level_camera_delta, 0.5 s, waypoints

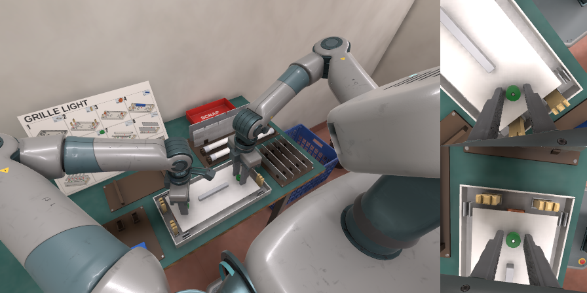R 94 686 484, 0 100 -1, 50 -1 -87, 35. L -93 686 366, 0 100 0, 0 0 -100, 35. Base. Camera 734, 2 73 68, 100 -3 0

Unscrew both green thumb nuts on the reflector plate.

R500500500500640500500 L500501500500640500500 B500500500
